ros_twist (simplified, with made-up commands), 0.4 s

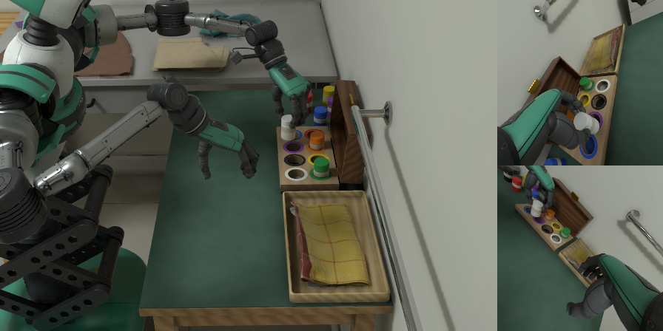R 506 -251 163, 0 -1 -100, 97 25 0, 63, tips 15 8 124, 21 86 125, 4 86 125, -13 87 122, -27 89 109. L 653 42 102, 3 -4 -100, -67 74 -5, 29, tips 15 -23 124, 24 -67 125, 6 -67 125, -10 -43 56, -22 -42 51. Base. Camera 560 -1279 898, -1 82 -58, 100 -1 -2

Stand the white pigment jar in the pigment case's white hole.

right_twist: {linear: {x: 0.000, y: 0.000, z: 0.000}, angular: {x: 0.00, y: 0.00, z: 0.00}}
right_gripper: {position: 0.063}
right_thumb: {thumb_x: 0.000, thumb_y: 0.000, thumb_z: 0.000}
right_index: {index_x: 0.000, index_y: 0.000, index_z: 0.000}
right_middle: {middle_x: 0.000, middle_y: 0.000, middle_z: 0.000}
right_ring: {ring_x: 0.000, ring_y: 0.000, ring_z: 0.000}
right_little: {little_x: 0.000, little_y: 0.000, little_z: 0.000}
left_twist: {linear: {x: 0.007, y: -0.156, z: 0.000}, angular: {x: -0.01, y: -0.01, z: -0.06}}
left_gripper: {position: 0.014}
left_thumb: {thumb_x: 0.000, thumb_y: 0.000, thumb_z: 0.000}
left_index: {index_x: 0.000, index_y: 0.000, index_z: 0.000}
left_middle: {middle_x: 0.000, middle_y: 0.000, middle_z: 0.000}
left_ring: {ring_x: 0.000, ring_y: 0.000, ring_z: 0.000}
left_little: {little_x: 0.000, little_y: 0.000, little_z: 0.000}
cmd_vel: {linear: {x: 0.000, y: 0.000}, angular: {z: 0.000}}
